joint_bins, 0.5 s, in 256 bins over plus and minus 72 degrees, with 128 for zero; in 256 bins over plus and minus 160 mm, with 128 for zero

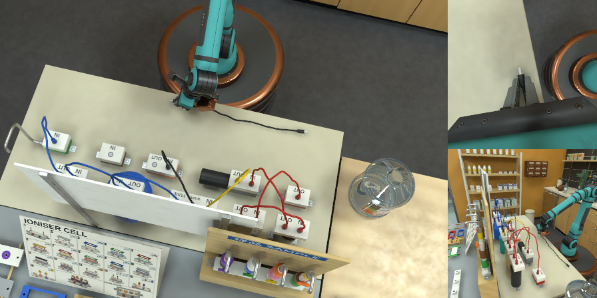R joints -16 -16 135 -27 65 -75, 447 15 796, 9 -39 -91, -97 -22 0, 12. Base. Camera 1116 418 2494, -32 -10 -94, -43 90 5

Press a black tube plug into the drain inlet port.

138 121 123 140 122 125 0 128 128 128
